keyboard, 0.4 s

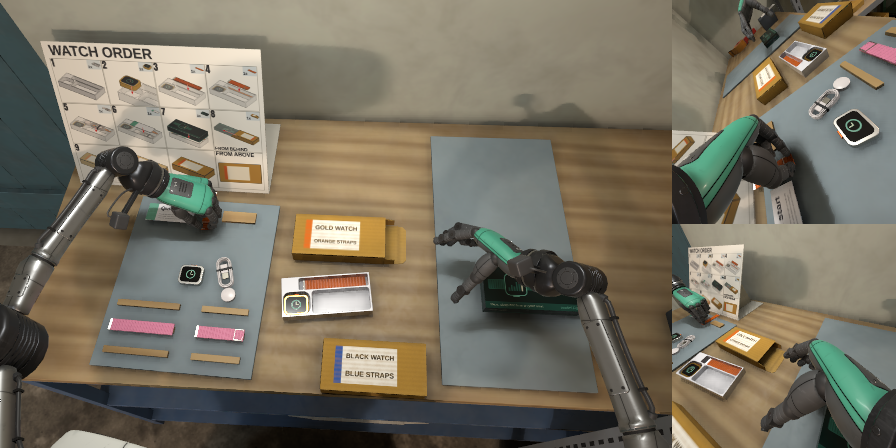R 184 799 337, -63 77 -10, -15 1 99, 95, tips 15 -8 124, 21 101 125, 4 102 125, -12 102 122, -28 99 105. L -286 882 471, 2 100 0, -100 2 4, 2, tips 15 -33 124, 16 -57 125, 6 -44 73, -10 -40 65, -21 -40 58. Base. Camera 907, -2 88 47, 100 2 0

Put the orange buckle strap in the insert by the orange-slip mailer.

R> x1 L> a1 s26 x2 thumb 0 -2 -1 index 1 2 0 middle 0 0 -3 ring 0 0 -3 little 0 0 -3
